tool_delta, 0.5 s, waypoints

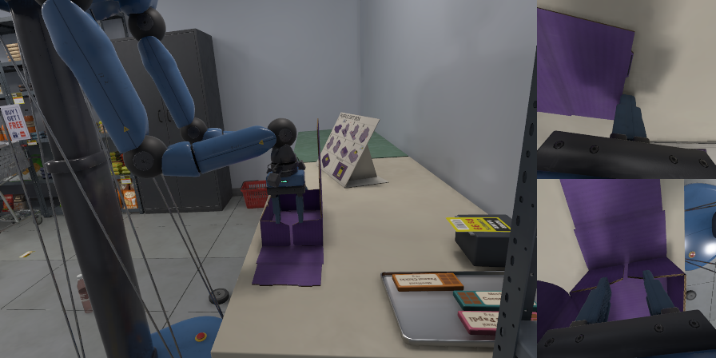R 25 333 757, 1 100 -1, -99 1 16, 49. L 105 405 1173, 38 92 -5, 17 -1 99, 0. Base. Camera 1222, -3 28 96, 100 9 0

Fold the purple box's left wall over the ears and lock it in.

R500499510499500500501 L483486463501501500500 B500500500
